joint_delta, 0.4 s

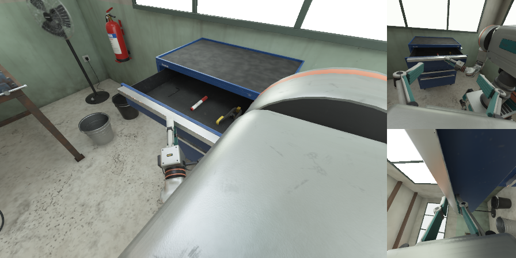R joints -11 12 -32 129 -70 -91 0, 445 -343 95, 70 -69 20, 0 -27 -96, 24. L joints 68 36 -38 91 -78 98 -90, 532 91 303, -28 -93 -24, -94 32 -11, 144. Torso joints 227. Camera 127 -64 494, 42 -55 -72, -79 -61 0

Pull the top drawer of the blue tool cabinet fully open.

R539403397425437451497476 L499500500500500500499500
